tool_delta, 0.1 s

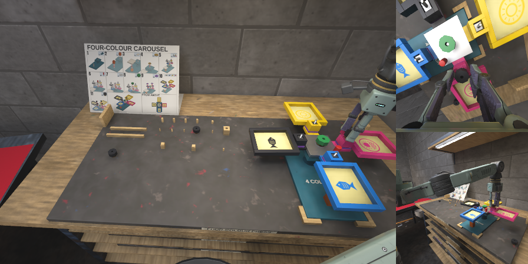R 456 386 417, 0 100 0, 48 0 88, 35. Base. Camera 553, 0 68 73, 100 0 0

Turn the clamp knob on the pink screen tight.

R500500500500500442500 B500500500
